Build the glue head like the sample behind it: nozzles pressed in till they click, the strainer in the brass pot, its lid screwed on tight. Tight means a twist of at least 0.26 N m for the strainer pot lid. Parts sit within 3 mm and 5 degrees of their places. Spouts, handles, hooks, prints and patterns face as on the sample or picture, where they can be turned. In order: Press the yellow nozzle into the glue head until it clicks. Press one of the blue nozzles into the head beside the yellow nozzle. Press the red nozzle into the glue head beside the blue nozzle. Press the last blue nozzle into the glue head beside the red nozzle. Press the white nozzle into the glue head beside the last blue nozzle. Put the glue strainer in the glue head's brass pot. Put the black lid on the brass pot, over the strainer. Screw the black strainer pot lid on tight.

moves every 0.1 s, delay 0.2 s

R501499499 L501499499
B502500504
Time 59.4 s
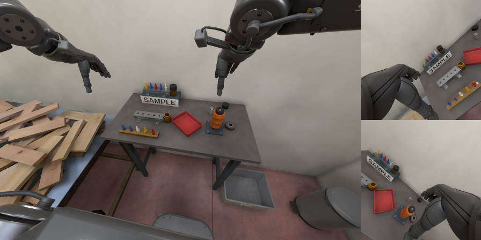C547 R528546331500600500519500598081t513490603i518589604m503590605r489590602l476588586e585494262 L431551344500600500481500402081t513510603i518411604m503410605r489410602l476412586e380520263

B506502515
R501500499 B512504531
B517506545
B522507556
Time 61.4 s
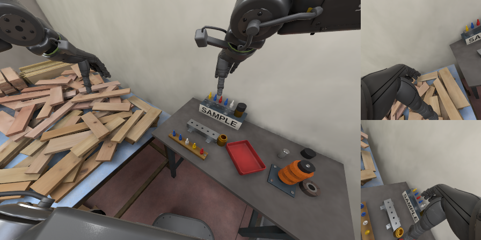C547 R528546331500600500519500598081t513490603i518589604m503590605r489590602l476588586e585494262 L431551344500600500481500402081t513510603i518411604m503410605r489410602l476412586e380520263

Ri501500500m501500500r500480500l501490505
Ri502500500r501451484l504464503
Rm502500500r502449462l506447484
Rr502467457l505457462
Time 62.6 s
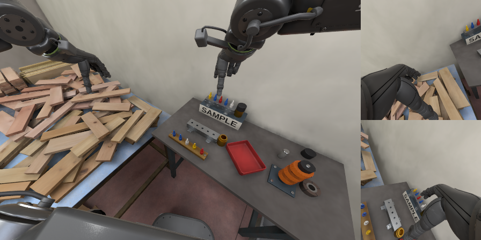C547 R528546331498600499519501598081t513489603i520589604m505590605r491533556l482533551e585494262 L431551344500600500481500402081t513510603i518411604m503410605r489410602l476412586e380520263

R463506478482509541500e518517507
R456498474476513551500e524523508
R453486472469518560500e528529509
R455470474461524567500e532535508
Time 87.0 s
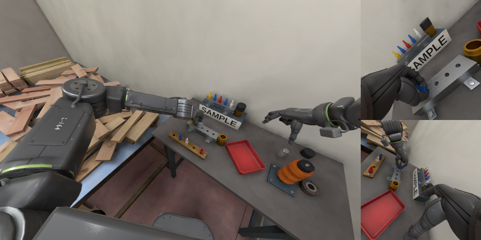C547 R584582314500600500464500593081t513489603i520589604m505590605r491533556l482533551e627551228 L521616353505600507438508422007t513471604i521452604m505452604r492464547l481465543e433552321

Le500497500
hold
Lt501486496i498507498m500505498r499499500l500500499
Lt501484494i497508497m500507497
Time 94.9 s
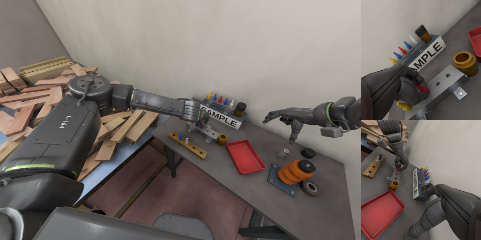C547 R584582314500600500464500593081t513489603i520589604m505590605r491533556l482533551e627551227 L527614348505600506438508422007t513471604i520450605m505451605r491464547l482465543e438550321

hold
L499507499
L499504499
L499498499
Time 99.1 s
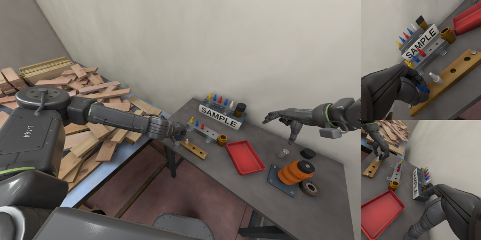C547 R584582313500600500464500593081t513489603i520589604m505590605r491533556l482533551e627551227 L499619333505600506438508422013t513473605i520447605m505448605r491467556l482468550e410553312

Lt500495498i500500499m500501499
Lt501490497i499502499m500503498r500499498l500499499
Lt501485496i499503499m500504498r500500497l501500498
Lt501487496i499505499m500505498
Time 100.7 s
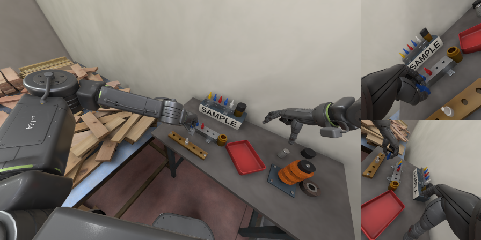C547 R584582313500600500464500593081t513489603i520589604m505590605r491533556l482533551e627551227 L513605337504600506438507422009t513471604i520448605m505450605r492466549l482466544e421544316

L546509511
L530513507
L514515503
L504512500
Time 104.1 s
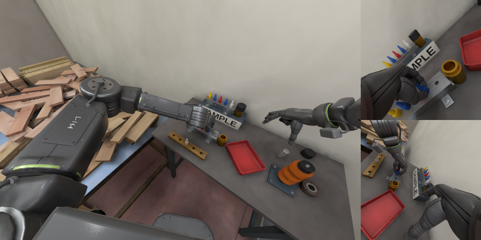C547 R584582313500600500464500593081t513489603i520589604m505590605r491533556l482533551e627551227 L533615342504600506438507422008t512470604i521449605m505450605r492464547l482465543e443551321

L499499499t501489497i499505499m500505498
Lt500499500i500500501m500500501
Lt500501500i500499500m500499500
L499498499t500501499i500498499m500498499
L499492499t500502499i500498499m500498499
L499484499t500502500i500497500m500497500
L495472497t500508500i500493500m500493500r500502502l500501503
L489465494t501507500i499495500r500503503e489478498
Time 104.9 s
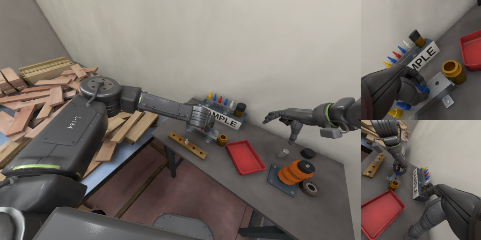C547 R584582313500600500464500593081t513489603i520589604m505590605r491533556l482533551e627551227 L533615342505600506438507422013t512472604i521447605m506448605r492464547l482465543e443551321

L473473485t501506500i499497500r500502505l500502505e473481496
L457487474e459489493
L444499467r500500503l500500502e448496489
L441505465l501500501e445502486
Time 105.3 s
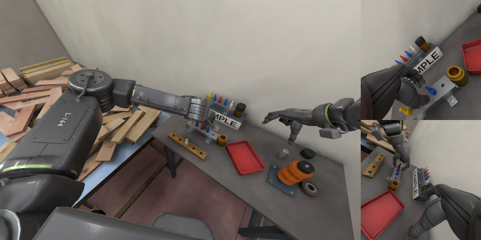C547 R584583313500600500464500593081t513489603i520589604m505590605r491533556l482533551e627551227 L530606340505600506438508422026t512479604i520441605m506441605r492466550l482466546e439545320

L450514470r500500502l501500501e455508486
L462522477e467514489
L477528486r500500502l500500501e482518494
L489529493l500500501e493519499
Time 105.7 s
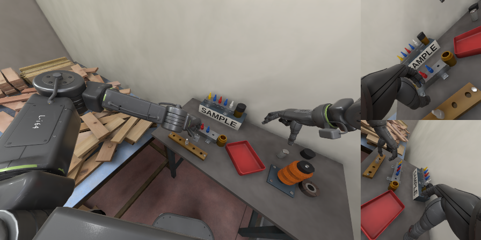C547 R584583313500600500464500593081t513489603i520589604m505590605r491533556l482533551e627551227 L512606331505600507438509422027t512480604i520441605m506441605r492466553l482467548e422545317

L496527497e500517501
L499522498e503513502
L499514499
L499507499
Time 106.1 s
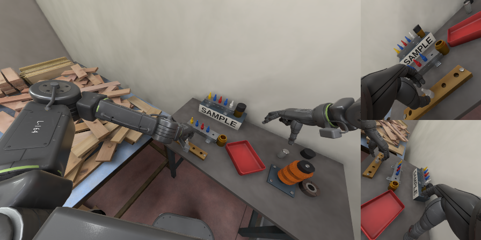C547 R584583313500600500464500593081t513489603i520589604m505590605r491533556l482533551e627551227 L507616327505600506438508422027t512480604i520441605m506441605r492466555l482467550e418551315

L499502499
hold
hold
Lt500498500i500502500m500502500
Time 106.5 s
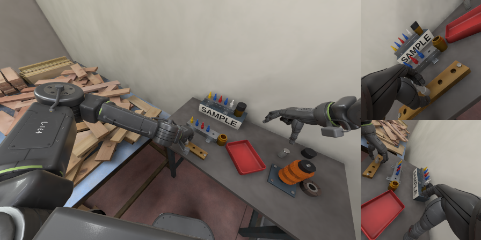C547 R584581313500600500464500593081t513489603i520589604m505590605r491533556l482533551e627551227 L507618327505600506438508422027t512480604i520441605m506441605r492466555l482467550e418552315

Lt500496500i500504500m500505500
Lt500496500
Lt500496500i500504500m500505500
Lt500497500i500504500m500505500
Lt500497500i500504500m500505500
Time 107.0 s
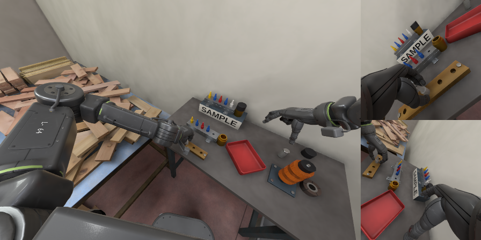C547 R584581313500600500464500593081t513489603i520589604m505590605r491533556l482533551e627551227 L507618327505600506438507422021t513477604i520444605m506445605r492466555l482467550e418552316

Lt500497500i500504500m500505500
Lt500496500i500504500m500505500
Lt500501500i500504500m499500500
Li500505500m500499500
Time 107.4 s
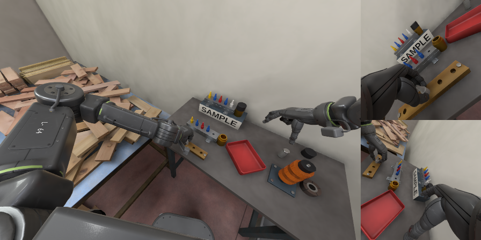C547 R584581313500600500464500593081t513489603i520589604m505590605r491533556l482533551e627551227 L507618327505600506438508422013t513474604i520449605m506450605r492466555l482467550e418552316

Lt500495499i500501500m500503499
Lt501489497i499502499m500506498r500499498l500500499
L499499499t501491498i499501499m500505499r500500497l500500498
L499495499t501491498i499502499
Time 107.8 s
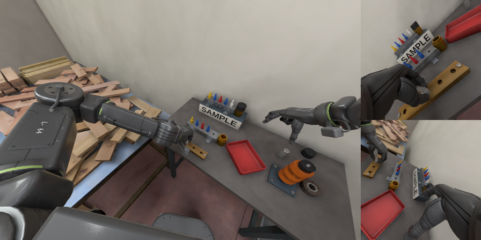C547 R584582313500600500464500593081t513489603i520589604m505590605r491533556l482533551e627551227 L507618327505600506438508422012t513475604i520451606m505450605r492466555l482467550e418552316

L499488499i499503499m499504498r500500498l501500498
L499479499r500500498l501499498
L501471500i499504498r500500498
L511468503m500504498r500500498l500500498
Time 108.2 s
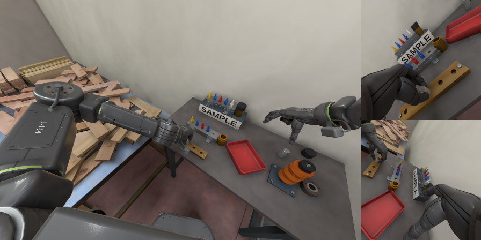C547 R584581313500600500464500593081t513489603i520589604m505590605r491533556l482533551e627551227 L507617327505600506438507422010t513473604i520450606m505451606r492466552l482467548e418551315

L524470507r500500498l500500498
L540478512t500492498r500500498e540484512
L551487516e551489514
L557494518
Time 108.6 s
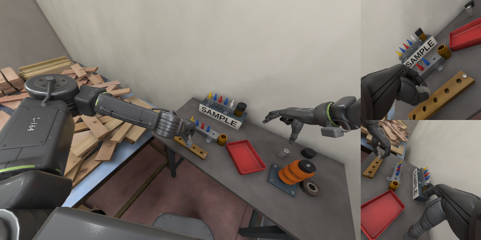C547 R584581313500600500464500593081t513489603i520589604m505590605r491533556l482533551e627551227 L510608328505600506438507422009t513473604i519450605m505452605r492466550l482466545e420546316

L558497518t500491497m500504498r499499499l500499499
L553503516t500490497i500505499m500505498
L544509512t500488496
L528514508t499489496r500499499l500499499
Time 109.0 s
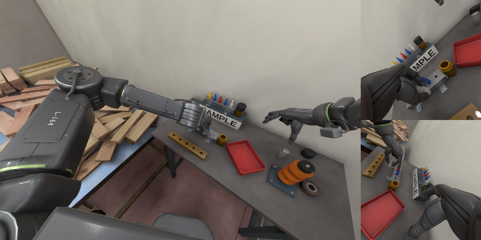C547 R584582313500600500464500593081t513489603i520589604m505590605r491533556l482533551e627551227 L528605334504600506438507422009t513473605i519450605m505452605r492466549l482466544e437544320

L513515504i499505498
L503512501m500506497r500499499
hold
hold
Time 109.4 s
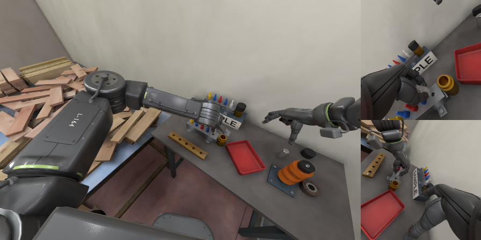C547 R584582313500600500464500593081t513489603i520589604m505590605r491533556l482533551e627551227 L539609337504600506438507422009t512472604i520450605m505451606r492465547l482465543e449548321

hold
hold
hold
L499502500e500499500
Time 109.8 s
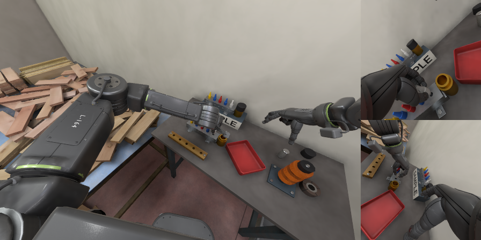C547 R584582313500600500464500593081t513489603i520589604m505590605r491533556l482533551e627551227 L540611337504600506438507422009t512473604i520451605m505452605r492464547l482465543e449549321

L498504500e501500500
L499506500t501489497r500499500e502502500
L498507499e502503500
L499507499
L499506499
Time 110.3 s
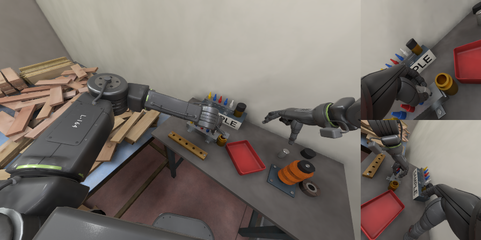C547 R584582313500600500464500593081t513489603i520589604m505590605r491533556l482533551e627551227 L540612338505600506438508422009t512473604i520451605m505452605r492464547l482465543e449549321

hold
hold
hold
L499505500t502486496i498506498m499507497
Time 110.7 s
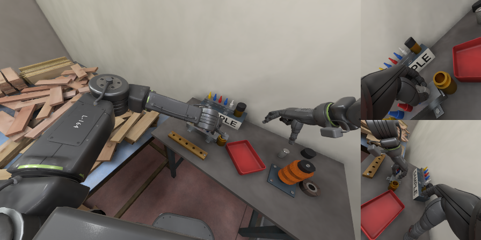C547 R584582313500600500464500593081t513489603i520589604m505590605r491533556l482533551e627551227 L540613338505600506438508422009t512473604i520451605m505452605r492464547l482465543e450550321

L499507500t503480493i498509497m499510496
L499510499t503479492
L499511499i498510496m500510495
L499512499
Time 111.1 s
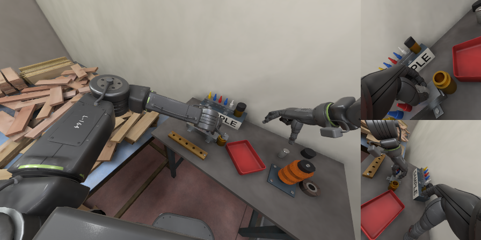C547 R584582314500600500464500593081t513489603i520589604m505590605r491533556l482533551e627551227 L540614338505600506438508422008t513472604i520451605m505452605r492464547l482465543e450550321

L499512500
L499508499
L499506499
L499501499
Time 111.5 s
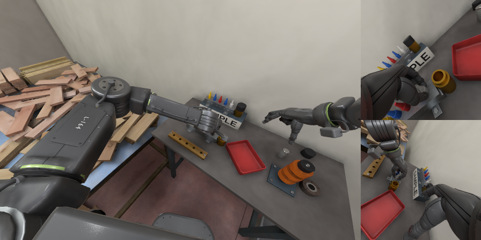C547 R584582314500600500464500593081t513489603i520589604m505590605r491533556l482533551e627551227 L540615338505600507438508422008t513472604i520451605m506452604r492464547l482465543e451552321

L499497499
L499496499
hold
hold
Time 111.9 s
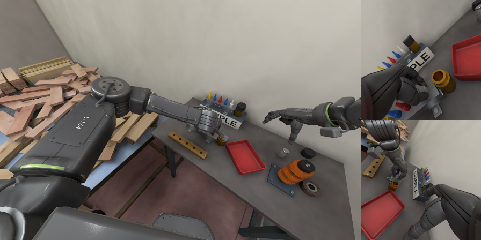C547 R584582314500600500464500593081t513489603i520589604m505590605r491533556l482533551e627551227 L540615338505600506438508422008t513472604i520451605m506452605r492464547l482465543e450551321

hold
R504502498500498500500t500505501i500492501m500494500 L499498499t501489497i499505499m499506498
R512506498501495500500t500511501i500486501m500489500 L499499499t500501500i500501500m500501500
R526514498501490501500t500511501i500486501m500488500 Li500499500m500499500
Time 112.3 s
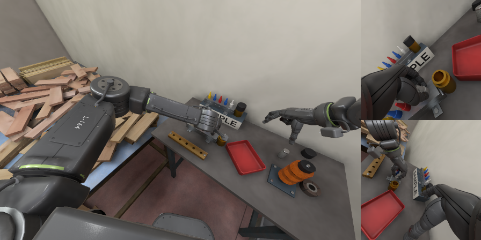C547 R584582313500600500464500593081t513490603i520589604m505589605r491533556l482533551e627551227 L540615337504600506438507422008t513472604i520451605m506452605r492464547l482465543e450551321

R538520497502486501500t500513500i500489500m500488500 L499498499t500501500i500499500m500498500
R550526496502482501500t500511500i500496500m500489500 L499492499t500501499i500498499m500498499
R555530496503481501500t500505500i500496500m500495500 L499483499t500502500i500497500m500497500
R551535496503482501500i500501500 L499471499t500507500i500492500m500491500r500502502l500502502e498482499
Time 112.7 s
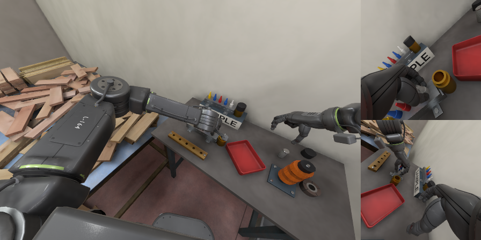C547 R593587313499600501453499588057t513504605i520572606m505575605r491533556l482533551e627551223 L540615337505600506438508422012t513474604i520449605m506450605r492464547l482465543e450551321

R542538497503485501500t500510499i500495499m500496499r500500499l500500499e500503502 L498462500t500506500i500494500r500502503l500501502e496476498
R527534498502490500500t500502500i500499500m500498500 L493456501500503500500t500504500i500496500r500502506l501502505e489473498
R514527498t500509500i500495500m500495500 L487453502500506500500i500498500l500501503e481473497
R505516498t500497500i501500500m500500501 L473459506500512500500e466477495
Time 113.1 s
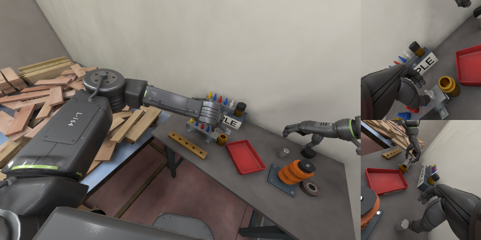C547 R609599312496600503436495577045t513511604i520569605m505569605r491533555l482533550e627553220 L539605338505600506438508422025t513480604i520442605m506442605r492466549l482466545e449546321

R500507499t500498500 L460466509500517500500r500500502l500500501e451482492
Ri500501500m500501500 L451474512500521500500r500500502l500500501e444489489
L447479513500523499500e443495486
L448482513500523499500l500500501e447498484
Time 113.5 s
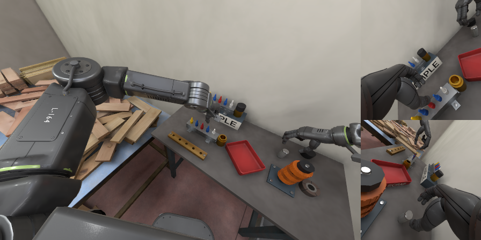C547 R612605312496600504434495575045t513511604i520568605m505568606r491533555l482533550e627553221 L530593340505600506427508432027t513481604i520441605m506441605r492466554l482467548e438538319

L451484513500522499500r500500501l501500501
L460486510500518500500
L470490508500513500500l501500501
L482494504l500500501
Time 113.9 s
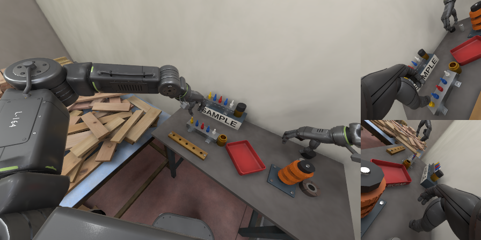C547 R612605312497600504434495575045t513510604i520568605m505568605r491533555l482533550e627553221 L514586345507600504412508452027t513481604i520441605m506441605r492466555l482467549e420537315

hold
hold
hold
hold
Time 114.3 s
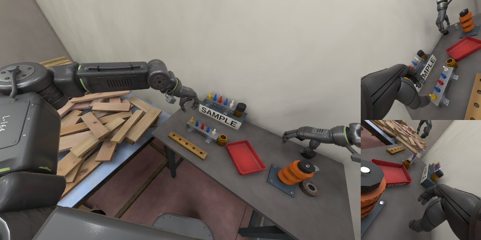C547 R612605312497600504434495575045t513510604i520568605m505568605r491533555l482533550e627553221 L509585346507600503409508460027t513481604i520441605m506441605r492466556l482467550e413538312

hold
hold
R498499499
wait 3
R503499495
R508500490
R517503480
R525505471
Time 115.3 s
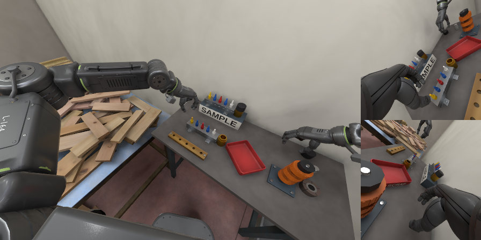C547 R612605311497600504434495575045t513510604i520568605m505568605r491533555l482533550e627553220 L509585347507600503409508460027t513481604i520441605m506441605r492466556l482467550e413538312

R534506463
R537508460
R532514465
R523520475
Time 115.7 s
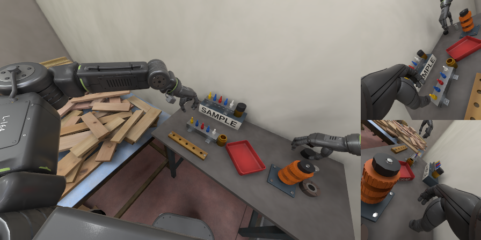C547 R620606303497600504434495575045t513510604i520568605m505568605r491533555l482533550e626552214 L509585346507600503409508460027t513481604i520441605m506441605r492466556l482467550e413538312

R512521486
R505518493
R501511497
hold
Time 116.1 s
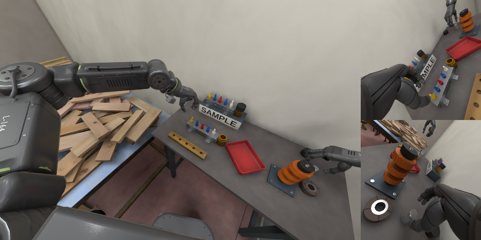C547 R629612294496600504434495575045t513510604i520568605m505568605r491533555l482533550e625551209 L509585347507600503409508460027t513481604i520441605m506441605r492466556l482467550e413538312

hold
hold
R498499500
hold
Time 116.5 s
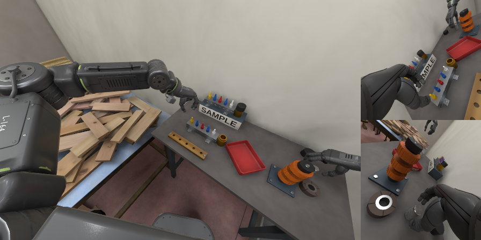C547 R629615293497600504434495575045t513510604i520568605m505568605r491533555l482533550e626551209 L509585347507600503409508460027t513481604i520441605m506441605r492466556l482467550e413538312

Rt500505500i500495500m500495500
hold
Rt500505500i500495500m500495500
Rt500504500i500495500m500495500
Rt500504500i500495500m500495500
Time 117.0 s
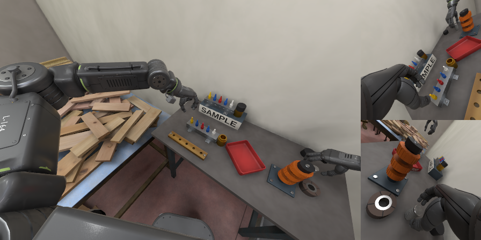C547 R629615294497600504434495575039t513513604i520565605m505565605r491533555l482533550e626551209 L509585347507600503409508460027t513481604i520441605m506441605r492466556l482467550e413538312

Rt500504500i500495500m500495500
Rt500504500i500495500m500495500
Rt500504500i500495500m500495500
Rt500504500i500495500m500495500
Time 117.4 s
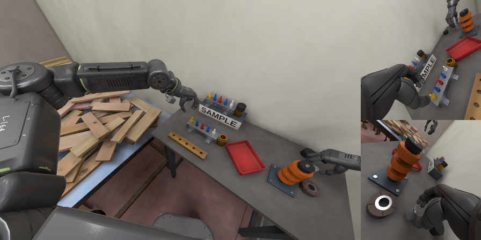C547 R629615294497600504434495575029t513518605i520559605m505559605r491533555l482533550e626551209 L509585347507600503409508460027t513481604i520441605m506441605r492466556l482467550e413538312

Rt500504500i500495500m500495500
Rt500505500i500494500m500495500
Rt500502500i500499500m500499500
Rt500507498i499498498m500498498
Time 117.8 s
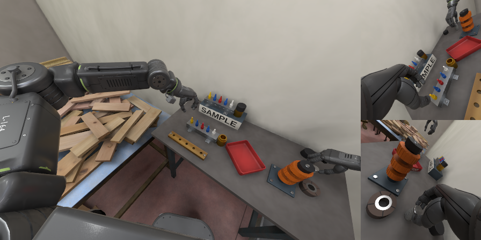C547 R629615294497600504434495575020t513521605i520554606m505554606r491533555l482533550e626551209 L509585347507600503409508460027t513481604i520441605m506441605r492466556l482467550e413538312

Rt501511497i499496498m500497498r500500498l501500498
R499496499m500496498
R499489499i499494499m500495499r500500497
R498477499l501500498
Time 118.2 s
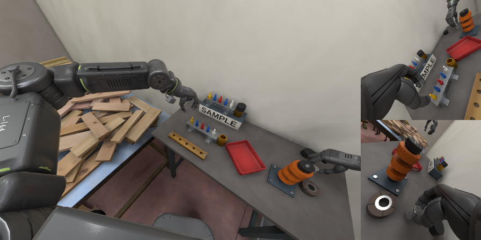C547 R629615294497600504434495575018t513523605i520553605m505553605r491533555l482533549e626551209 L509585347507600503409508460027t513481604i520441605m506441605r492466556l482467550e413538312

R497464500r500500498
R490456504500501500500m499495498r500500498l500500498
R478453509500503500500
R463459515500506500500r500500498l500500498
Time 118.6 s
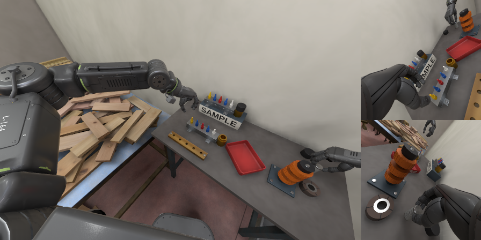C547 R629609294497600504434495575017t513523604i520553606m506553606r492533552l483533547e625550207 L509585347507600503409508460027t513481604i520441605m506441605r492466556l482467550e413538312

R450467521500509500500
R441476524500511501500
R437481526501512501500r500501498l500501499
R435485527501512501500
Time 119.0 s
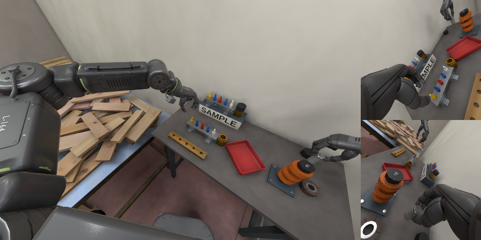C547 R619596298497600504439496579017t513523604i520553606m505552605r492533550l482533545e625549207 L509585347507600503409508460027t513481604i520441605m506441605r492466556l482467550e413538312

R434488527501512501500
R433492528501512501500
R433496528501512501500
R434500528501512500500t500509497r500501499l500501499e500511556
